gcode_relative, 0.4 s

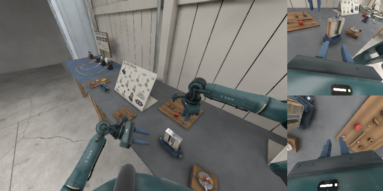R 440 -299 117, 0 0 -100, 99 -13 0, 26. L 359 -62 94, -17 -93 -34, -98 19 -2, 40. Base. Camera 115 -12 547, 79 -11 -60, -14 -99 0

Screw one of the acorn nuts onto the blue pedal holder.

T1 G91 G1 X16.9 Y-17.8 Z-22.0 A0.1 B0.1 C15.7 S26.3
